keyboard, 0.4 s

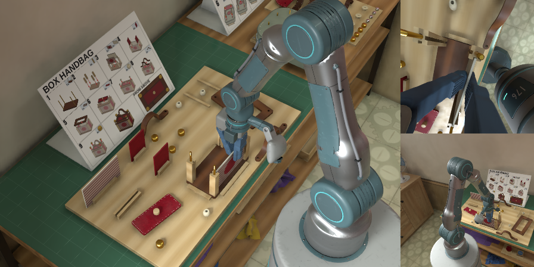R 101 1303 1026, 0 100 0, 81 0 -58, 3. Camera 1404, 0 76 65, 100 0 0

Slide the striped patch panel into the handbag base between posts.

> f3 x3
